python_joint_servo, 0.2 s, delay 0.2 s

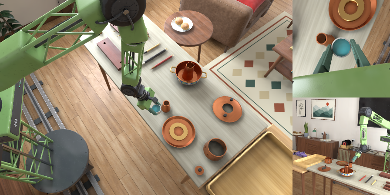R joints -4 64 123 -151 41 7, 801 -20 80, 48 -28 -83, -51 -86 -1, 51. Torso joints 866. Camera 676 -482 1109, 7 47 -88, 98 -21 -3
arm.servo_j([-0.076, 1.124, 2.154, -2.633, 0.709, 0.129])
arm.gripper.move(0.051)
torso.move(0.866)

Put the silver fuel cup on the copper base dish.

arm.servo_j([0.039, 1.131, 2.014, -2.546, 0.598, 0.007])
arm.gripper.move(0.048)
